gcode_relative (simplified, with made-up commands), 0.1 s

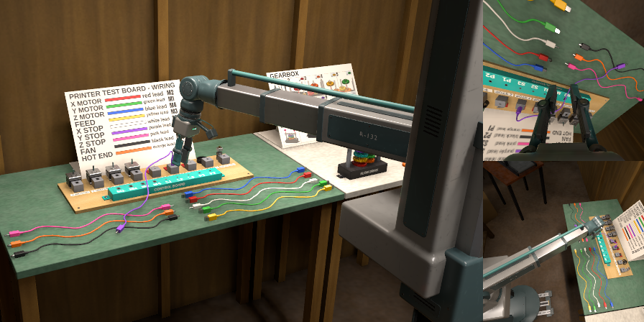R 750 343 956, 7 17 -98, -46 88 12, 24. Base. Camera -798 1046 1691, 79 -47 -40, -49 -87 4

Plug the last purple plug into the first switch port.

G91 G1 X-5.3 Y14.8 Z-5.7 A-1.5 B4.6 C-5.4 S24.1
